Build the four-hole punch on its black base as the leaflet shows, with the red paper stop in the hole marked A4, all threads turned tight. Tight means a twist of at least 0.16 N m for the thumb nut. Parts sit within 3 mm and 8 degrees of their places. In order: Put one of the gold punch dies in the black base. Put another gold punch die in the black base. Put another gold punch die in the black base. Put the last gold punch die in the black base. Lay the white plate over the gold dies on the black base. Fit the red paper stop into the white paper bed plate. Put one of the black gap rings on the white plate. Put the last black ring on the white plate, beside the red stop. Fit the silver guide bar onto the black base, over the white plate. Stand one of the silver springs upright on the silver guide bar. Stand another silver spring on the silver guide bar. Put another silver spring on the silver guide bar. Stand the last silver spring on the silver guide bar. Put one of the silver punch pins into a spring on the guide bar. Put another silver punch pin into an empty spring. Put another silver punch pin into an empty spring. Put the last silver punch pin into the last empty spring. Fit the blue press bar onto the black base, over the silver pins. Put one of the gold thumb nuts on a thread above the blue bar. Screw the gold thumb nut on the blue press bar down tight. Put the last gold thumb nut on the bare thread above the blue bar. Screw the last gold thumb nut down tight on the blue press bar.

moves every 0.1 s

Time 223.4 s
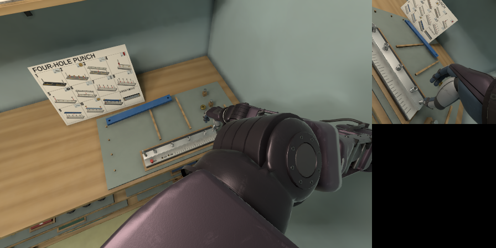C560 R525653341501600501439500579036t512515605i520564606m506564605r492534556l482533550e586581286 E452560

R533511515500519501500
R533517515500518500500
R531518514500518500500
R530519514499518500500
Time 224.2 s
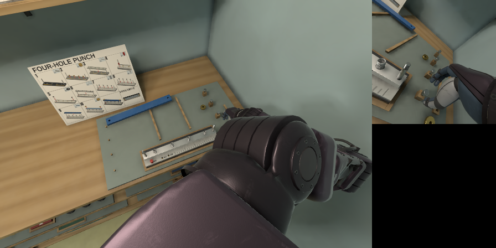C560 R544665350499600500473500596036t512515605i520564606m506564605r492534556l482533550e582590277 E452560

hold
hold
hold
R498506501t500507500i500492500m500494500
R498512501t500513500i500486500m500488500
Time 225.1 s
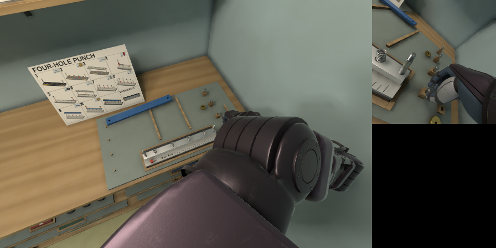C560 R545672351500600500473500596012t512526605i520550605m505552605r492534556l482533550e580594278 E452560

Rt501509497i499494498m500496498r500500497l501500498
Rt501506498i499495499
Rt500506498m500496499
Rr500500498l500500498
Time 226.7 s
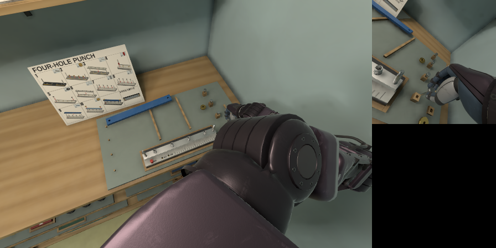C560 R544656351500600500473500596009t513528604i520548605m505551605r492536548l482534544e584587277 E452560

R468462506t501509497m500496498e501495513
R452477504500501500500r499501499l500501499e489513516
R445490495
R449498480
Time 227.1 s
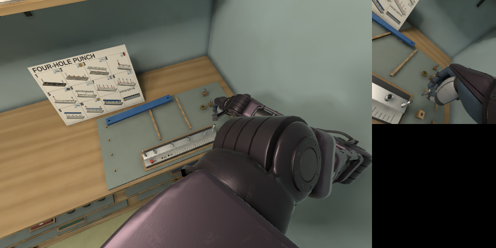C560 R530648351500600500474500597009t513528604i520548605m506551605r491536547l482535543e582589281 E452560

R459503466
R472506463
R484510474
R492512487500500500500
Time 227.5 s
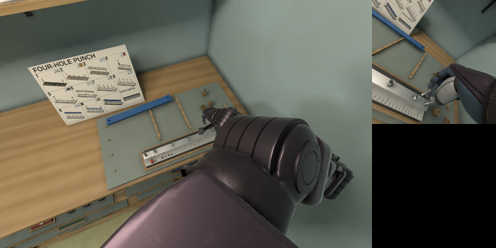C560 R518651339500600500474500597009t513528604i520548605m506551605r491536547l482535543e577598275 E452560

R496511496
R498507499
hold
hold
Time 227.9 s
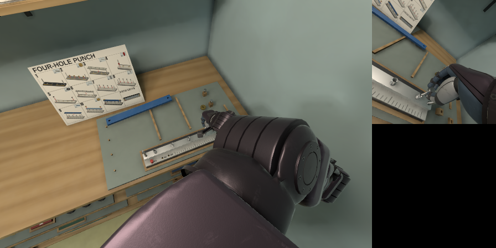C560 R517653338500600500474500597009t513528604i520548605m506551605r491536547l482535543e575599273 E452560

hold
R499500500
R499502500
R499503500
R499504500
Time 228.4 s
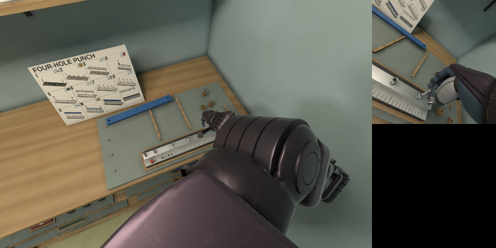C560 R517654338500600500474500597009t513528604i520548605m506551605r491536547l482535543e575600273 E452560

R499505500
R499506499
R498506499
R498506500
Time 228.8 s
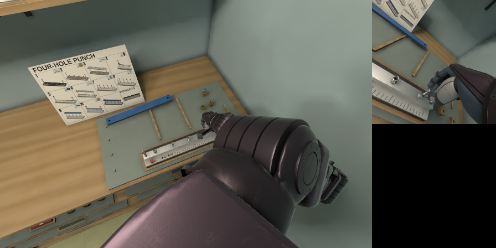C560 R517656338500600500474500597009t513528604i520548605m506551605r491536547l482535543e574600272 E452560

R498506500
R499506500
R499506500
R499506500
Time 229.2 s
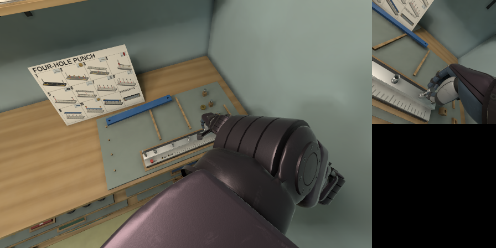C560 R517659338500600500474500597009t513528604i520548605m506551605r491536547l482535543e573601272 E452560

R499506500
R499505500
R499504500
R499504499
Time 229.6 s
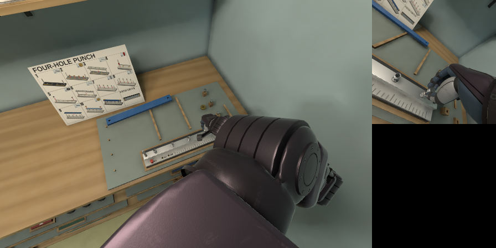C560 R517661339500600500474500597009t513528604i520548605m506551605r491536547l482535543e573602272 E452560

R499505499e500500502
R499505500
R499505500
R499506500
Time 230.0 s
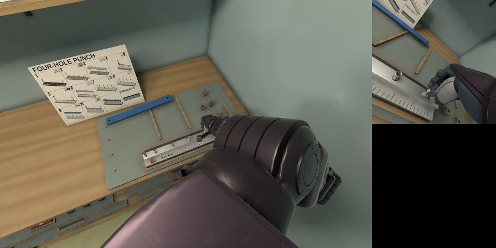C560 R517663339500600500474500597009t513528604i520548605m506551605r491536547l482535543e573602272 E452560

R498505499
hold
hold
hold
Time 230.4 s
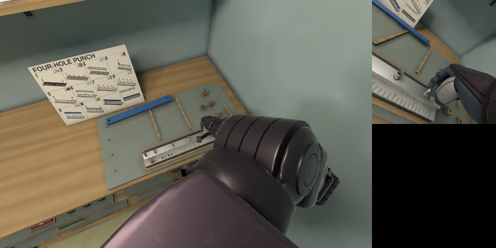C560 R517664338500600500474500597009t513528604i520548605m506551605r491536547l482535543e572603272 E452560

Rt500504499i500497499m500498499
R499499500t500501500i500499500m500499500
R499498500t500498500i500502500m500502500
R499497501t500496500i500505500m500504500
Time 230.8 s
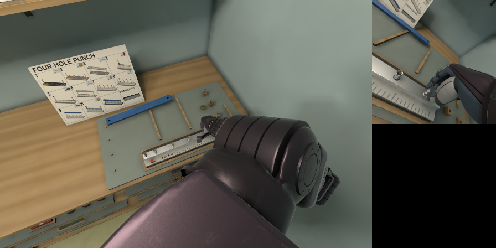C560 R517664338500600500474500597012t512526604i520549605m506552605r491536547l482535543e572603272 E452560

R500493507t500490500i501514500m500511500r500500501l500500501
R500490515500502499500t500489500i500514500m500511500r500498505l501498504
R500491530500507499500t500492500r500499503l500499503
R502494543500511500500t500497500i499504500r500498505l501498504
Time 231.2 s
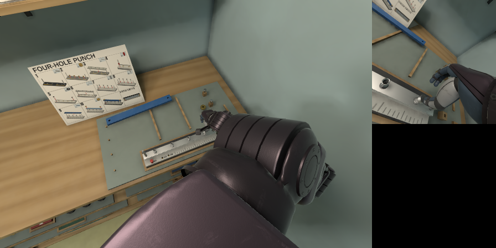C560 R518661346501600500480500598035t512516604i520563605m506563605r491535551l482534546e571603276 E452560

R509496549500514500500r500499504l500500503
R518496547500514500500
R530497538500514499500l500500501
R538499530501514500500r500500501l500500501e503494513
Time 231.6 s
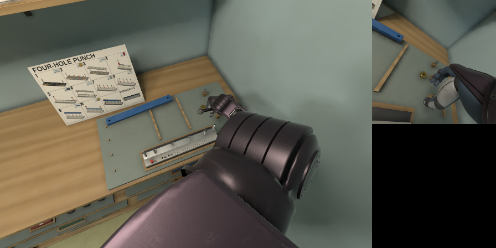C560 R525660362500600499496501600035t512516604i520563606m506563605r491534554l482534548e567604286 E452560

R537507520501513500500
R531514515501512500500
R519517509500508499500
R507515503500504499500
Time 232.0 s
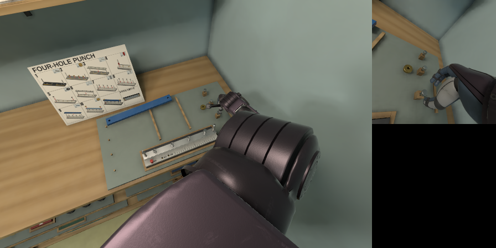C560 R537665369500600500512500599035t512516604i520563606m506563605r491534555l482534549e567604288 E452560

R500509500
hold
R499501499
hold
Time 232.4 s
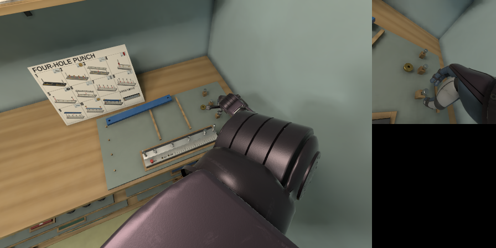C560 R537666369500600500513500599035t512516604i520563606m506563605r491534555l482534549e566605288 E452560

hold
R499506500t500512500i500488500m500488500l501499501
R499512500
R498514500t500512500i500488500m500488500
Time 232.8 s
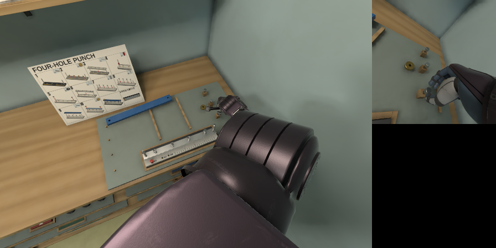C560 R537670369500600500513500599016t512525605i520553606m506553605r491534555l482533550e564606288 E452560

R498511500t501504499i500497499m499498499
R499508500t500503500i500497500m500497500
R499505500t501503499i500497499m500498499
R499502500t501508498i499494499m500495499r500500498l500500498
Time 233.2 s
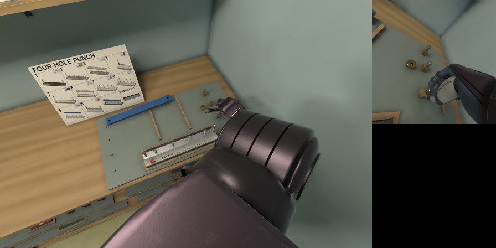C560 R537672369500600500512500599010t513527605i520550606m506551605r491534555l482533550e563607288 E452560

Rt501509497
Rt501510497i499495498m499495498r500500497l501500498
Rl501501498
Rr500500498
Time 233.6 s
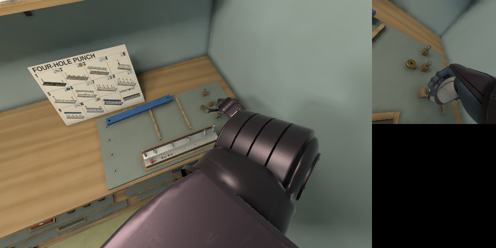C560 R537673369500600500512500599009t513528604i520550605m505550605r491534552l483533547e563607288 E452560

Rr500500498l500500498
hold
Rt500509497i499495499r500500498l500500498
hold
R499498500r500501498l500501498
R499494499
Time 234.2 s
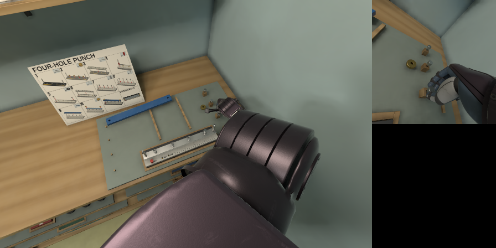C560 R537672369500600500513500599009t512528604i520550606m505550605r492534549l482534545e563607288 E452560

R499487499
R499479499r500501499l500501499
R499467500500499500500
R499454500500496500500
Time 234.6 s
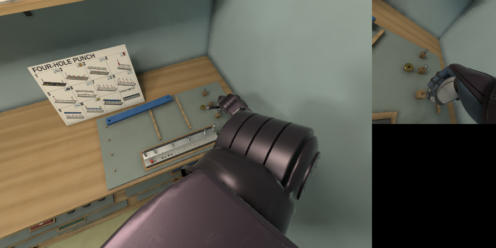C560 R537665369500600500512500599009t512528604i520550606m505550605r492535548l482535543e566605288 E452560

R493452493500492500500
R481458481500489500500r500501499e521480498
R470472470500487500500
R462486463500486500500
